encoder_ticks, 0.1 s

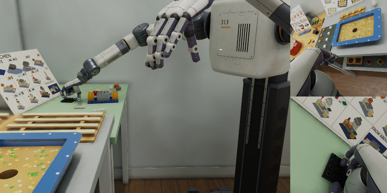R joints 59 79 -91 63 54 -26 63, 497 -741 761, 8 -8 -99, 69 -72 11, 23, tips 16 20 107, 17 72 108, 6 45 63, -10 42 57, -22 41 51. L joints 75 38 -45 104 53 -103 45, 592 199 1085, 0 0 -100, -100 0 0, 96, tips 15 12 123, 21 -106 124, 4 -106 125, -13 -107 122, -28 -104 102. Torso joints 648. Base. Camera 941 592 1150, -55 -79 -26, -82 58 -1
2714,2946,1015,2765,2667,1748,2768,23,16,20,107,17,72,108,6,45,63,-10,42,57,-22,41,51,2900,2484,1535,3230,2656,871,2561,96,15,12,123,21,-106,124,4,-106,125,-13,-107,122,-28,-104,102,648,0,0,2048

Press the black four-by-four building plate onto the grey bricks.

2718,2951,1018,2773,2669,1742,2763,8,16,25,105,18,66,106,6,44,63,-10,42,57,-22,42,50,2900,2484,1535,3230,2656,870,2561,96,15,12,123,21,-106,124,4,-106,125,-13,-107,122,-28,-104,102,647,0,0,2048
